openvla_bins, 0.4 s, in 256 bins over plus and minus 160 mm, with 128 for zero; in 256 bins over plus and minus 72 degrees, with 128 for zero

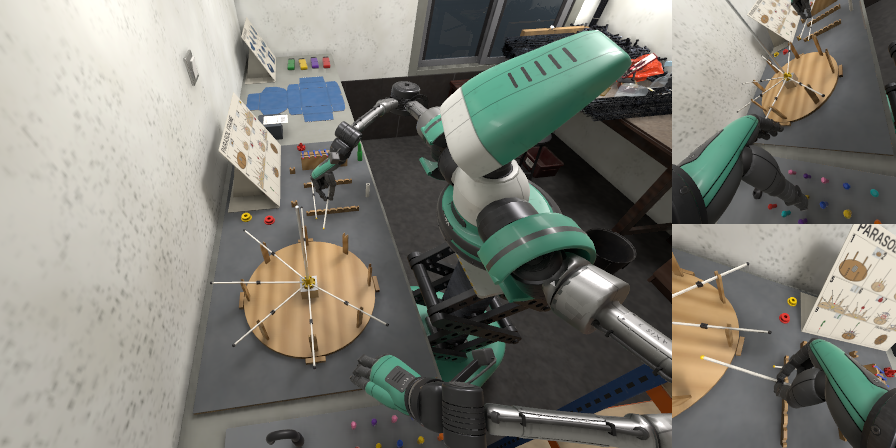R -28 -89 1036, 20 82 54, -94 0 34, 0, tips 15 37 124, 17 55 126, 7 43 64, -10 42 57, -22 41 52. L 104 312 596, 2 69 72, 68 52 -52, 96, tips 15 12 123, 21 -106 124, 4 -106 125, -12 -107 122, -28 -104 102. Base. Camera 826, -2 -69 -73

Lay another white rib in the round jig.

132 180 68 137 136 152 0 128 128 128 128 128 128 128 129 128 128 128 128 128 128 128 128 128 128 128 128 128 255 128 128 128 128 128 128 128 128 128 128 128 128 128 128 128 128 128 128
